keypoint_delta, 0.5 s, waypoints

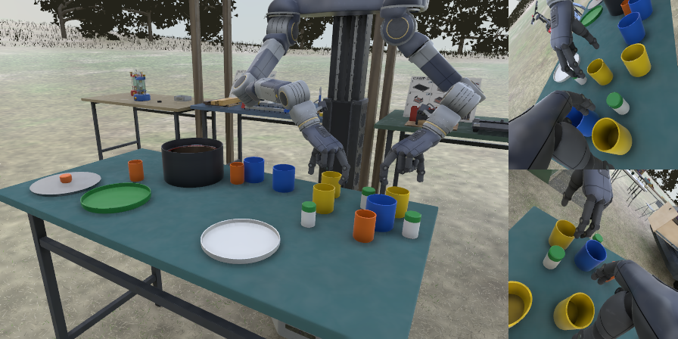R 200 319 898, -1 100 0, 71 0 -70, 88, tips 15 -5 124, 23 98 125, 6 98 125, -10 40 66, -22 39 60. L 397 321 873, 0 100 0, 99 0 13, 88, tips 15 5 124, 24 -98 125, 6 -98 125, -10 -41 66, -21 -39 60. Base. Camera 426, 0 32 95, 100 0 0

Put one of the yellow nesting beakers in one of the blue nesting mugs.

R498501499505499498498499504t500500500i500500500m500500500r500501500l500501500 L499500499496500500505501501t500500500m500500500r500500500l501500499 B501500499
